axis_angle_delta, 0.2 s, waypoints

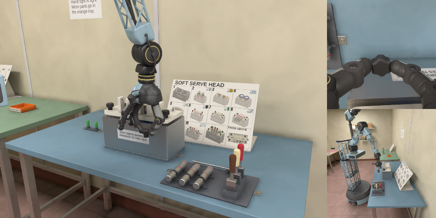R 603 -134 152, -1 7 -100, -25 97 7, 24, tips 0 -26 176, 30 95 176, 0 22 178, -30 94 176. Base. Camera 7 -876 486, 66 71 -26, 73 -68 -3

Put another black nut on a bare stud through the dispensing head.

position: 0.5 0.1 5.7; rotation: 0.05 0.24 -0.97 2.1; gripper: 0.9; thumb: 0.0 0.7 -0.2; index: 0.0 0.0 0.0; middle: 0.0 -1.1 -0.3; ring: 0.0 0.0 0.0
base: 0.0 0.0 0.0
